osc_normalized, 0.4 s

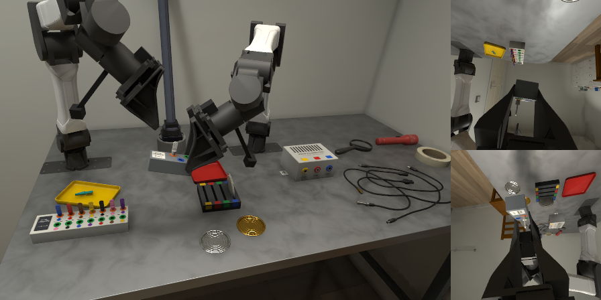R 378 -82 269, 16 69 -70, -99 8 -14, 26. L 403 -12 180, -2 -85 -53, 99 -7 8, 40. Camera 940 -115 515, -83 28 -48, 29 96 6

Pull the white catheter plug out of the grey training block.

[0.029, 0.153, -0.145, 0.252, 0.070, 0.039, 0.31, 0.000, 0.000, 0.000, 0.000, 0.000, 0.000, 0.22]
